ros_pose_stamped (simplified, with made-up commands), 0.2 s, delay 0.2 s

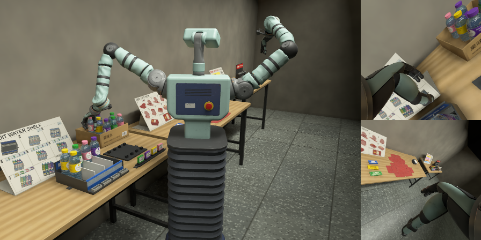R 381 -409 612, 0 0 -100, 100 0 0, 81, tips 13 -10 103, 18 89 104, 3 90 105. L 9 621 202, 0 2 -100, -34 -94 -2, 44, tips 13 -11 105, 17 -67 105, 3 -68 105. Base. Camera -1565 -8 759, 95 6 -30, 7 -100 0
right_pose: {position: {x: 0.3814, y: -0.4090, z: 0.6117}, orientation: {x: 0.707, y: 0.707, z: 0.001, w: 0.001}}
right_gripper: {position: 0.0806}
right_thumb: {thumb_x: 0.0126, thumb_y: -0.0104, thumb_z: 0.1033}
right_index: {index_x: 0.0178, index_y: 0.0890, index_z: 0.1043}
right_middle: {middle_x: 0.0034, middle_y: 0.0896, middle_z: 0.1053}
left_pose: {position: {x: 0.0092, y: 0.6210, z: 0.2024}, orientation: {x: -0.985, y: 0.173, z: 0.002, w: 0.012}}
left_gripper: {position: 0.0444}
left_thumb: {thumb_x: 0.0128, thumb_y: -0.0106, thumb_z: 0.1047}
left_index: {index_x: 0.0175, index_y: -0.0675, index_z: 0.1052}
left_middle: {middle_x: 0.0034, middle_y: -0.0677, middle_z: 0.1053}
base: {forward: 0.0000, left: 0.0000, turn_left: 0.000}

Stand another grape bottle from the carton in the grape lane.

right_pose: {position: {x: 0.3809, y: -0.4094, z: 0.6117}, orientation: {x: 0.707, y: 0.707, z: 0.002, w: 0.001}}
right_thumb: {thumb_x: 0.0126, thumb_y: -0.0103, thumb_z: 0.1033}
left_pose: {position: {x: 0.1066, y: 0.6234, z: 0.2037}, orientation: {x: -0.999, y: 0.036, z: 0.002, w: 0.008}}
left_thumb: {thumb_x: 0.0128, thumb_y: -0.0107, thumb_z: 0.1047}
left_index: {index_x: 0.0174, index_y: -0.0681, index_z: 0.1050}
left_middle: {middle_x: 0.0034, middle_y: -0.0686, middle_z: 0.1053}
